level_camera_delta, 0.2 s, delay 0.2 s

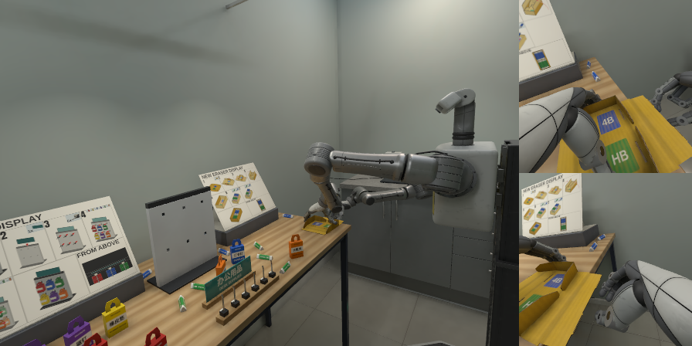R 385 573 1506, -45 72 -53, -77 0 64, 25, tips 15 30 134, 26 72 135, 7 72 135, -11 43 71. L 295 533 1397, 26 94 22, 77 -6 -64, 104, tips 6 40 114, 25 -126 125, 7 -123 132, -12 -125 125. Base. Camera 553, -1 17 99, 100 7 0

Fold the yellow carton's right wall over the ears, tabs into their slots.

R489500487500500500501t500500501i500500500m500500500r500500500 L502505499503500502500t499495504i500500500m500511503r500501501 B500500500
